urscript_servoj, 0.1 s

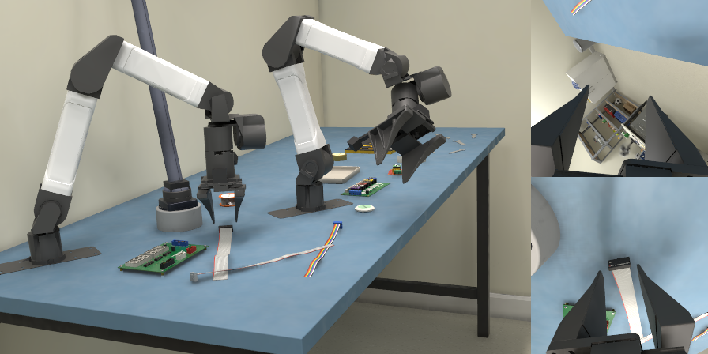R joints 77 21 99 61 94 104, 115 60 833, 7 -4 -100, 45 89 -1, 44. L joints -39 -15 128 48 40 -17, 312 347 923, 65 -46 -60, 1 80 -60, 75. Camera 1485 -531 1225, -87 44 -20, 46 88 -6
servoj([1.3381, 0.3715, 1.7217, 1.0723, 1.6468, 1.8082]) # right
rq_move(104) # right
servoj([-0.6851, -0.2555, 2.2325, 0.8313, 0.6936, -0.2928]) # left
rq_move(0) # left

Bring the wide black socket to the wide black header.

servoj([1.3381, 0.3747, 1.7417, 1.0416, 1.6468, 1.8092]) # right
